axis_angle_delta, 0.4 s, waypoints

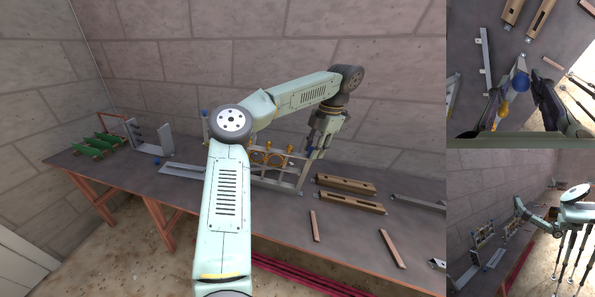R 719 -293 240, 0 0 -100, -97 -24 0, 40. Base. Head 4 35. Camera 244 6 559, 82 6 -57, 7 -100 0

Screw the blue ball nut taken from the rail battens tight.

rotation: 0.00 -0.01 1.00 48.4
base: 0.0 0.0 0.0
